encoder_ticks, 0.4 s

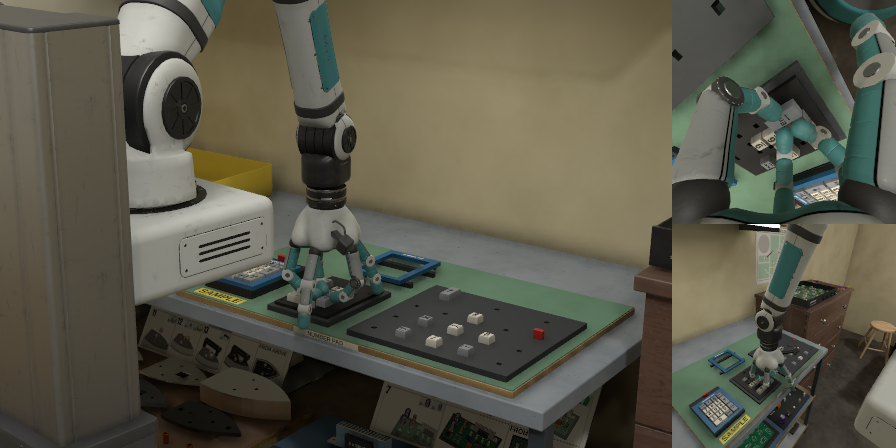R joints -16 40 120 1 20 -81, 476 118 37, 0 0 -100, -10 99 0, 15, tips 0 -16 133, 89 -29 145, 9 13 132, -8 13 132, -89 -29 145. Torso joints 743. Base. Camera -658 -990 640, 69 66 -29, 69 -72 0
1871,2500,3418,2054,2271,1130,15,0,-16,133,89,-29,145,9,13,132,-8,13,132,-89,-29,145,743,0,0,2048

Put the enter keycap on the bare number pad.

1870,2512,3413,2054,2265,1131,0,0,-6,125,89,-29,145,9,5,128,-9,4,128,-90,-29,145,743,0,0,2048
